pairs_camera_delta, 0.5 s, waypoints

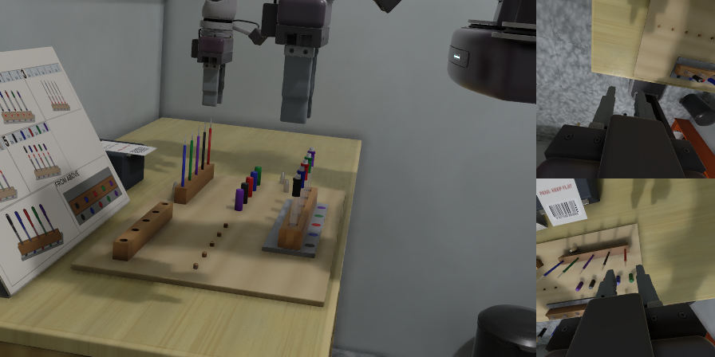R -111 -161 1342, -9 96 25, 17 -24 96, 34. L 32 -79 761, -8 96 25, 17 -24 96, 34. Base. Camera 369, 9 -96 -25

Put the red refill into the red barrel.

R: position x=-5 y=+46 z=+12 rotation rx=-0.1 ry=+0.0 rz=+0.0 | L: position x=+0 y=+0 z=+0 rotation rx=-0.1 ry=+0.0 rz=+0.0 | base forward=+0 left=+0 turn_left=+0.0
